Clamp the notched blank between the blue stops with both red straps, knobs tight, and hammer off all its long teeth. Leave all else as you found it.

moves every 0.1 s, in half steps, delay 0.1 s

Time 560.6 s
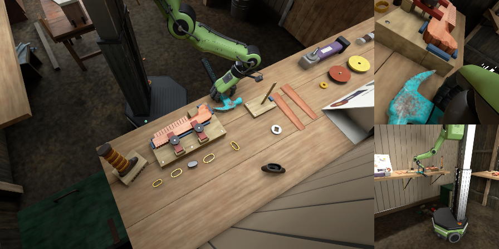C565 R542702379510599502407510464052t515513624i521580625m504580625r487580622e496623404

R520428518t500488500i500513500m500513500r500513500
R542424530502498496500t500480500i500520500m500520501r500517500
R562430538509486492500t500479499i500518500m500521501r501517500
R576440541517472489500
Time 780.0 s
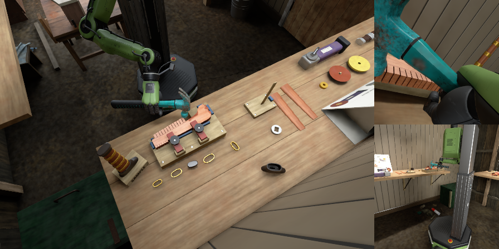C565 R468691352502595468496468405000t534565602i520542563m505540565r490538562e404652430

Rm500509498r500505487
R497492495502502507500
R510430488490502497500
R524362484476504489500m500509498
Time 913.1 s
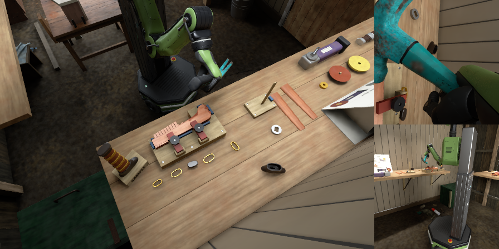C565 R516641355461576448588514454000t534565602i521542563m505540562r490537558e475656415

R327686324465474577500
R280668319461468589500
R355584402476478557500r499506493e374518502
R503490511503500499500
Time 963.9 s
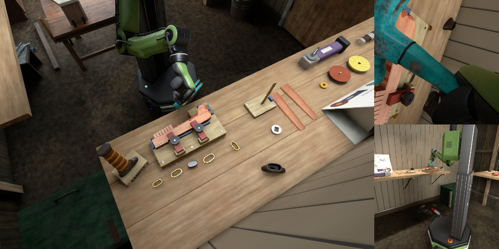C565 R487657342446546429584527453000t534565602i521542563m506540563r490537558e438660419

R595468583512498456500
R636444626516496436500e602536529
R637428643519496428500r499506493e618536531
R567470559507494466500e556528516
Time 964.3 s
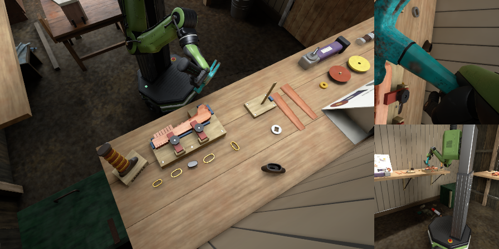C565 R509649363469567433590498456000t534565602i521542563m506540563r490537558e454665424

R455544404479490531500e435496486
R356614296462486580500e347476472
R295630283461480597500e323458477
R316598342472480581500i500506496e363456488
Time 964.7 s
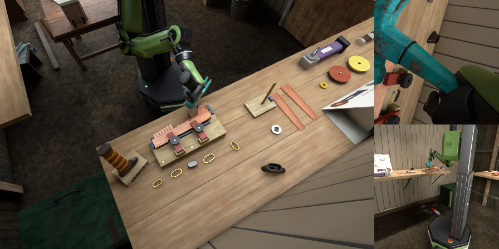C565 R492660338456541420590520461000t534565602i521542563m506540563r490537558e440663421

R479510487498494514500e482500498
R628432600517508447500e588536507
R624416617525518447500e602534501
R517448566521522492500e545504489
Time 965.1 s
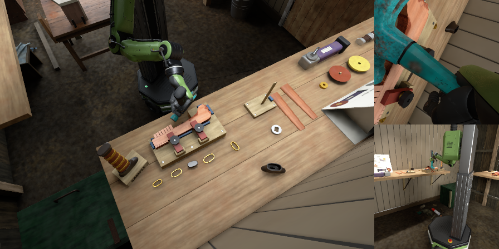C565 R494659340456543421590520460000t534565602i520542563m506540563r490537559e437661421

R457484518515516513500m499510499e506492487
R466496500e502498494
Re505502497
R511496506504500499500
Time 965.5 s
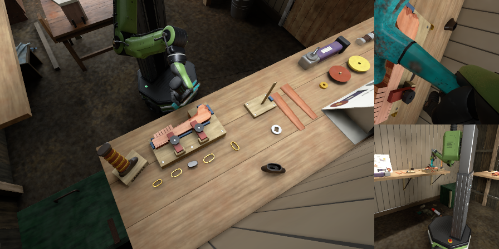C565 R486657342447544427585527455000t534565602i520542563m505540563r490537559e437660419

hold
hold
R564480556510500468500
R626456612518500438500
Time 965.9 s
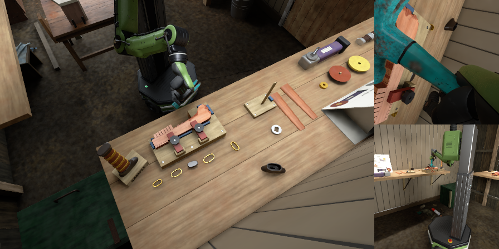C565 R490656345449548428586523455000t534565602i520542563m505540564r490537558e439661420

R654430648522498423500m500510499r499506493
R623434628520496437500
R518502489496492494500
R407582338469488557500
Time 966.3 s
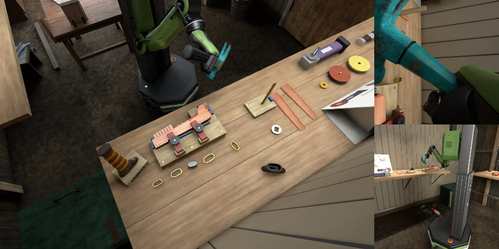C565 R512647364471565430591496458000t534565602i520542563m506540564r490538559e454665424

R322628275460484592500
R289624293462478597500i501506496
R393554413482486549500
R559472557511502478500r499505489
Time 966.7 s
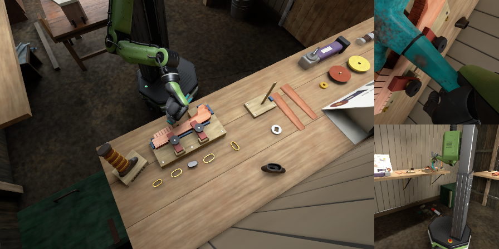C565 R477668327452525416585538463000t534565602i521541563m506540564r490538558e426658420

R644412620523514436500r499505492
R569434591525520468500
R477472539519520506500e516494488
R456494507r500506492e497500489
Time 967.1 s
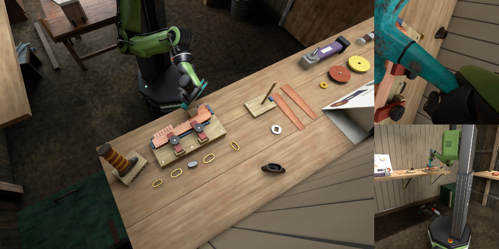C565 R493657343452545425587523457000t534565602i521542563m506540564r490537558e439661421

R483502501i500506496e506512494
R508494501503500499500e508504496
Re509506499
Ri499506496m499509499
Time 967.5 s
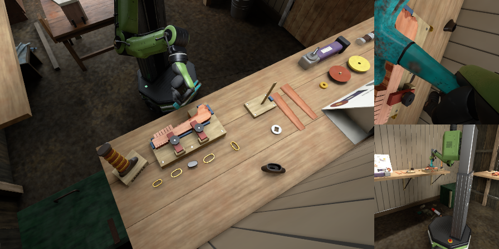C565 R488657343447544427585527455000t534565602i521542563m506540564r490537558e437660419

hold
R525490521506500487500
R580468564510500461500
R624442605516502438500r499506493
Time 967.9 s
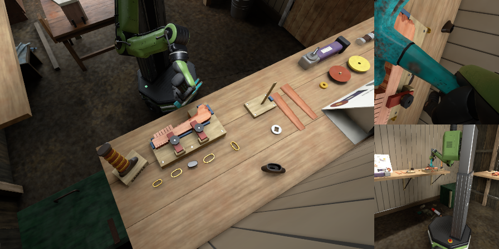C565 R493655348452551429587519455000t534565602i520542563m505540564r490538558e441662420

R634422625519502426500
R586448572511498451500
R478532432486492517500
R373610314466486573500
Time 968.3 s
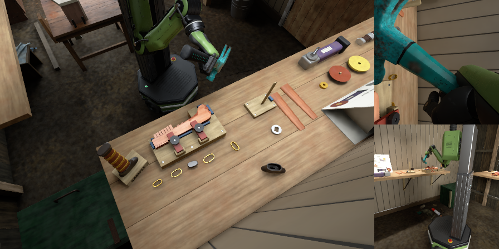C565 R509648357467562429590498457000t534565602i520542563m505540564r490538559e451664422

R301638283462480599500
R296612323469478591500
R444528459491490527500
R503492499499498497500r500504486
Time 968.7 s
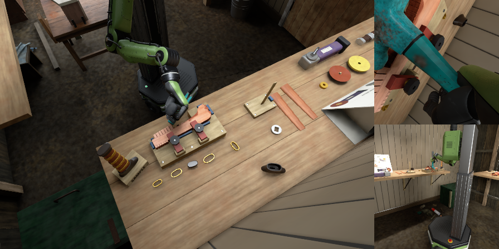C565 R484664331453532417587530462000t534565602i520543563m505540564r490538561e431659420

Ri500505495m500508497r500505490
hold
hold
Ri501505496r500505489
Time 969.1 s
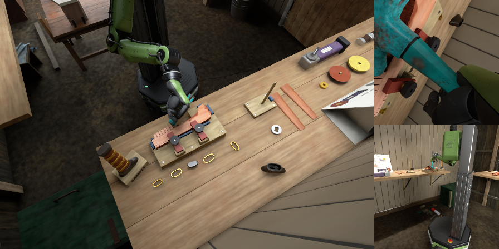C565 R484663329453532418588527461000t534565602i520542563m505540564r490538561e430659419

R493496496501498503500
R549474549514506477500
R617442619529514442500r500506489
R659406681543518419500
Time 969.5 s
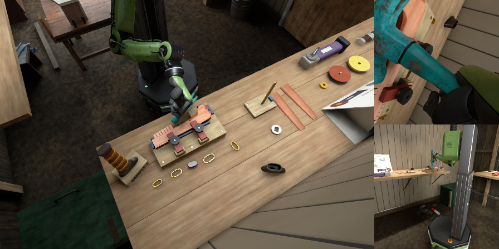C565 R493659339456547424590514458000t534565602i521542563m506540563r491537558e438662421

R647394698548518421500r499506491e659520528
R545460565518506476500e562508503
R420560382483492547500i499505496r499506492e431496478
R323620279465484590500m499510500e344472469
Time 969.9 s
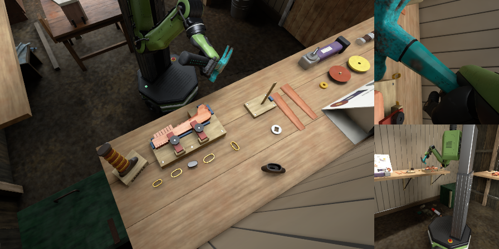C565 R505652352461560430589504454000t534565602i521542563m506539562r490537558e449662421

R280626284466478598500e332458480
R356572385480482563500e396472492
R526486531504500493500r499506489e516512503
R488488486496498501500
